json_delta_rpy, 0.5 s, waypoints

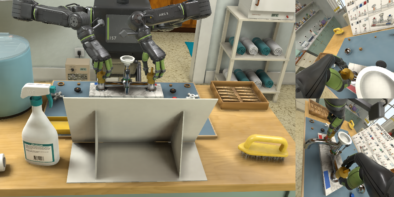R 491 -96 105, 0 1 -100, 69 72 0, 31, tips 15 24 124, 24 70 125, 5 70 125, -10 43 56, -22 42 51. L 493 107 105, 1 0 -100, -70 -72 0, 31, tips 15 -24 124, 24 -69 126, 6 -70 125, -10 -43 56, -22 -42 51. Base. Camera 1774 -72 744, -86 11 -50, 9 99 7

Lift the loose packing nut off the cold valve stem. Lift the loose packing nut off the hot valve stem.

{"right": {"position": {"x": -0.8, "y": 0.3, "z": 9.1}, "grip": 0.16, "thumb": {"thumb_x": 3.0, "thumb_y": 30.0, "thumb_z": -10.5}, "index": {"index_x": -2.2, "index_y": -17.2, "index_z": -5.1}, "middle": {"middle_x": 0.0, "middle_y": -13.8, "middle_z": -5.1}, "ring": {"ring_x": -0.3, "ring_y": -0.4, "ring_z": 0.2}, "little": {"little_x": 0.4, "little_y": 0.0, "little_z": -0.1}}, "left": {"position": {"x": -0.3, "y": 0.3, "z": 9.1}, "grip": 0.16, "thumb": {"thumb_x": 3.0, "thumb_y": -28.7, "thumb_z": -9.5}, "index": {"index_x": -2.3, "index_y": 16.0, "index_z": -4.3}, "middle": {"middle_x": -0.4, "middle_y": 14.1, "middle_z": -5.1}, "ring": {"ring_x": 0.1, "ring_y": 0.3, "ring_z": 0.0}, "little": {"little_x": 0.4, "little_y": 0.0, "little_z": -0.1}}}
